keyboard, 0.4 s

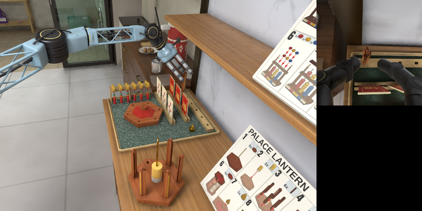R 143 569 1206, 63 77 11, 24 -6 -97, 30, tips 0 -28 175, 30 124 157, 0 25 178, -30 124 157. Base. Camera 1533, 2 57 82, 100 -3 0

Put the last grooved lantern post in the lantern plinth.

> d15 f22 w4
